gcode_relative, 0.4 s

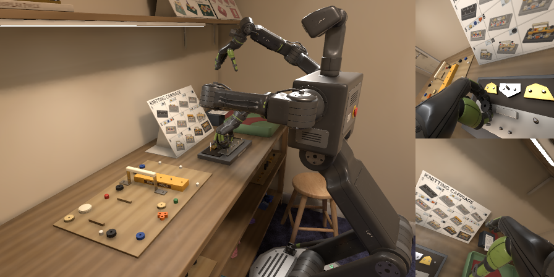R 563 -179 385, 0 0 -100, 100 0 0, 96, tips 15 -12 123, 21 106 124, 4 106 125, -13 107 122, -28 104 102. L 448 8 53, -1 0 -100, -68 -73 1, 21, tips 16 -29 124, 24 -64 125, 6 -65 125, -10 -40 65, -21 -39 58. Base. Camera -219 1031 574, 56 -74 -37, -80 -59 -1

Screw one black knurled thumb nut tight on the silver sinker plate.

T1 G91 G1 X-0.2 Y0.3 Z0.1
T2 G91 G1 X-1.2 Y-0.3 Z-0.1 A-0.2 B0.0 C-48.5 S5.0
T2 M100 (thumb) 0.5 -5.4 -2.5
T2 M100 (index) 0.4 2.8 -1.7
T2 M100 (middle) -0.1 3.9 -0.9
T2 M100 (ring) 0.1 0.1 -2.4
T2 M100 (little) 0.4 0.0 -1.9
